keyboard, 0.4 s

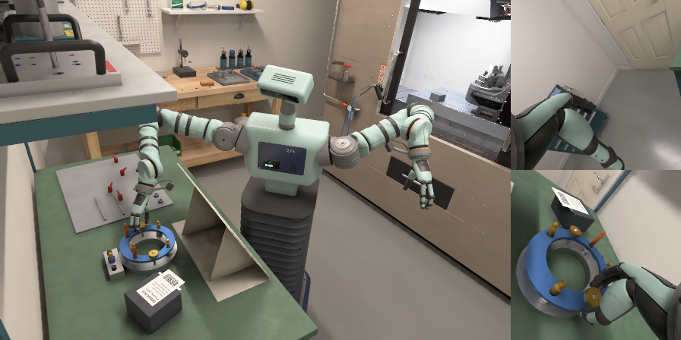R -362 805 968, 1 100 2, -36 2 -93, 36, tips 12 16 104, 20 64 105, 5 65 105. L 515 577 877, 0 100 0, -19 0 98, 81, tips 13 10 103, 18 -89 104, 3 -90 105. Base. Camera 882, 2 50 87, 100 -5 0

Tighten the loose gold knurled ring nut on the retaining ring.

R> a1 s1 q39
